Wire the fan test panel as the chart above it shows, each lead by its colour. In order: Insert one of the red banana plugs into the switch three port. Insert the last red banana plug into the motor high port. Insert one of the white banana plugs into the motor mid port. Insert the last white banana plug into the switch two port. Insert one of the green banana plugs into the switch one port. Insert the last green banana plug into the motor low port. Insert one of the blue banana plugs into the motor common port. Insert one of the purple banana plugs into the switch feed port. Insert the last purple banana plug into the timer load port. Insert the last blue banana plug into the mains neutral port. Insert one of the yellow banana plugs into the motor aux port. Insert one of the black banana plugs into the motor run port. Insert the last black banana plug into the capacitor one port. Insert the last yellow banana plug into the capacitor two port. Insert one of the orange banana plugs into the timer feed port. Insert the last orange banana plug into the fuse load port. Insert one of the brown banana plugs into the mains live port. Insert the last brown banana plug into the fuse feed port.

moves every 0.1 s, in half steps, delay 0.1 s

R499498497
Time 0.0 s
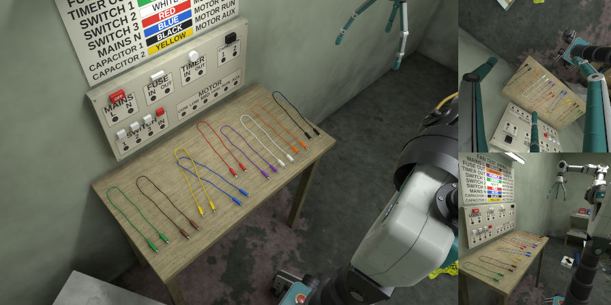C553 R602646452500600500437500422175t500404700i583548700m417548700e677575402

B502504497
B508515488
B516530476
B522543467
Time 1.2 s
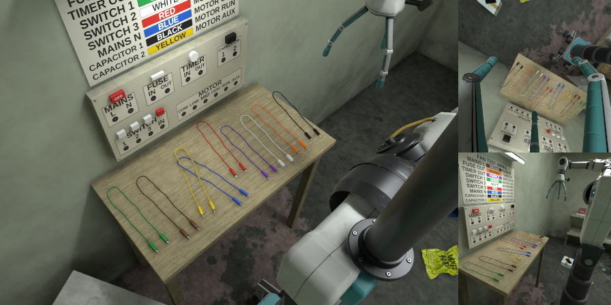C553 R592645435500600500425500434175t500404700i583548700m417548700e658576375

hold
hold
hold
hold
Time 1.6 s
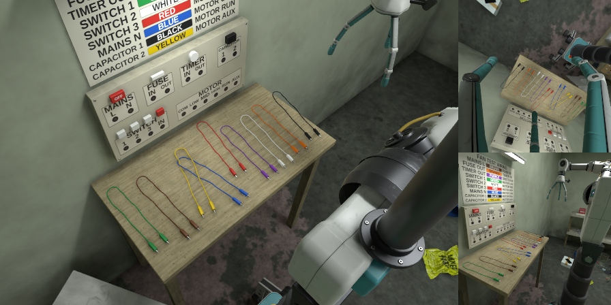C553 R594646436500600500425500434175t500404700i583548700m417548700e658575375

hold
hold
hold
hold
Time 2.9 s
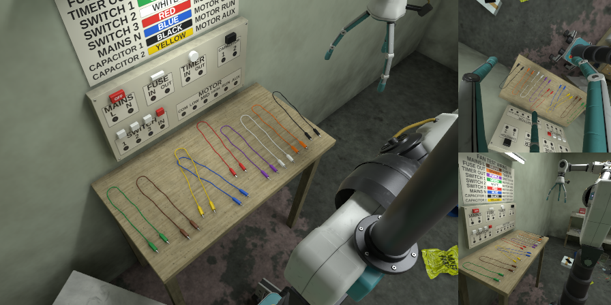C553 R593650436500600500425500434175t500404700i583548700m417548700e657579374

R498562498e498556500
R498556498e496554499
R498552498e496554499
R498552498e496554499
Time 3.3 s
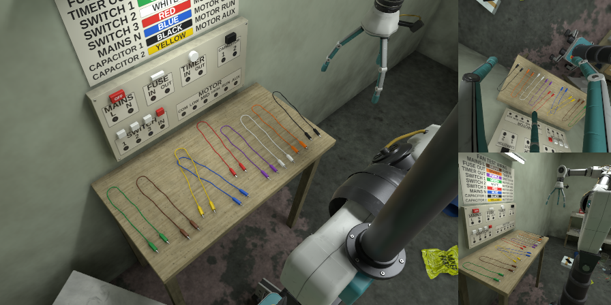C553 R593661436500600500425500434175t500404700i583548700m417548700e656588373

R498554498e496556499
R498554498e496556499
R498552498e496556499
R498552498e496556499
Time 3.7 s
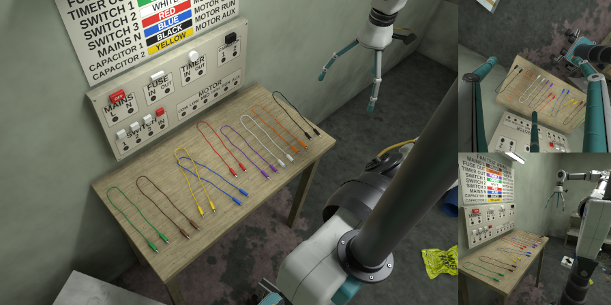C553 R592669436500600500425500434175t500404700i583548700m417548700e656594373

R499550496e495554497
R499552496e495554495
R501548496e493554493
R501538496e494550491
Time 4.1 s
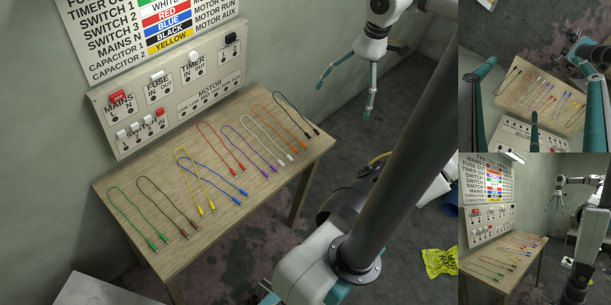C553 R592679436500600500425500434175t500404700i583548700m417548700e655604371

Re494536491
R501508494
hold
hold
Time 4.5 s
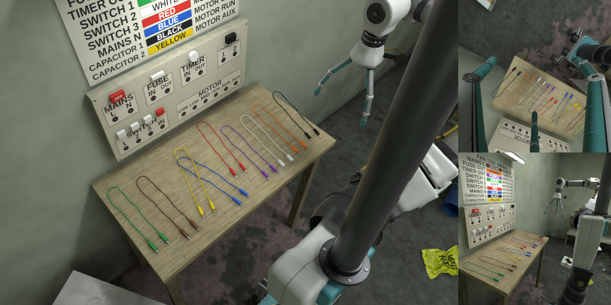C553 R593682436500600500425500434175t500404700i583548700m417548700e654608369

hold
hold
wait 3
R498498498
hold
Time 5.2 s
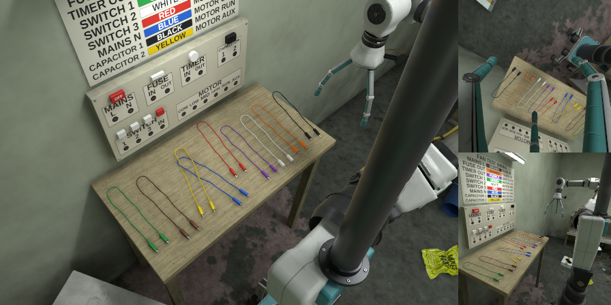C553 R593682436500600500425500434175t500404700i583548700m417548700e653608369

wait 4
R512498482t500501500i499499500m501499500e522522494
R522498470t500507500i494497500m506497500e537540487
R525498468t500512500i490494500m510494500e537542487
Rt500511500i490495500m510495500
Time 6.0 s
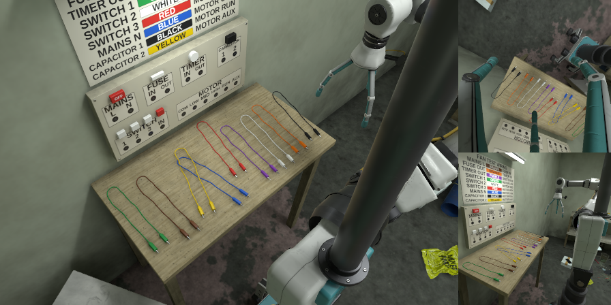C553 R594682434500600500425500434174t500406700i581546700m419546700e655610369

Rt500511500i491495500m509495500
Rt500511500i491495500m509495500
Rt500511500i491494500m509494500
Rt500511500i491494500m509494500
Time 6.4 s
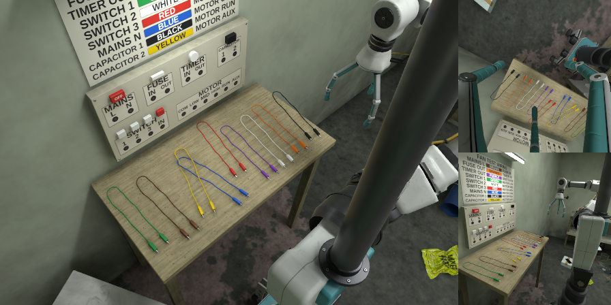C553 R596683432500600500425500434139t500425700i566538700m434538700e658613367

Rt500511500i491494500m509494500
Rt500511500i490495500m510495500
R499496496t500511500i490495500m510495500
R499494494t500511500i490495500m510495500
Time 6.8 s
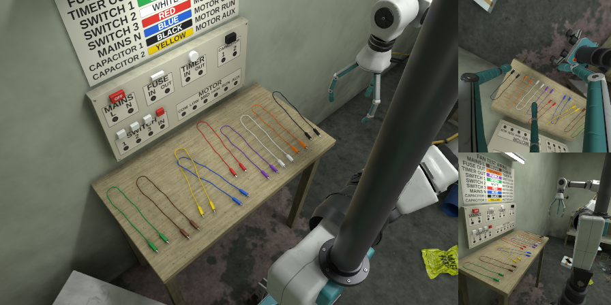C553 R596683432500600500425500434110t500439700i554531700m446531700e658613367

Rt500511500i490494500m510494500
Rt500512500i490494500m510494500
Rt500512492i490494497m510494497
Rt500512481i490494486m510494486
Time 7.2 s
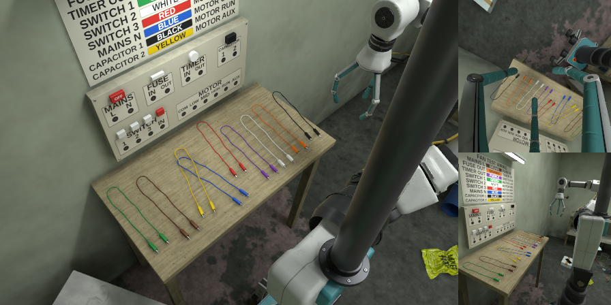C553 R596682431500600500425500434080t500455699i541524700m459524700e658613367

Rt500512470i490494477m510494477
Rt500511477i490494473m510494473
Rt500511488i491495482m509495482
R496498497t500503498i492496492m508496492
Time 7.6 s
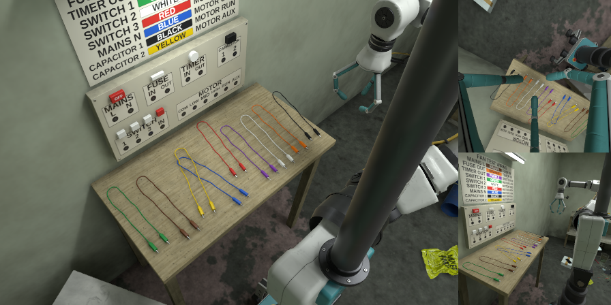C553 R596682431500600500425500434049t500470670i527516676m473516676e658613367

R491502494499500504500t500504500i499499498m501499498
R480506490496500509500t500501499i499499499m501499499
R466510485493502515500t500505498i497498498m503498498e508514510
R451514480489504522500t500501500i498499500m502499500e510516512
